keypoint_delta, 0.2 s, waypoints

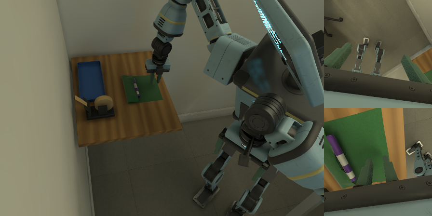R 52 917 999, -7 100 -1, 96 7 25, 24. L 264 627 378, 0 100 0, -76 0 64, 110. Base. Camera 963, 7 74 66, 100 -10 0

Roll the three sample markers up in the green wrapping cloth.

R510503502514503504515497504 L500500501500499499500499499 B499500500
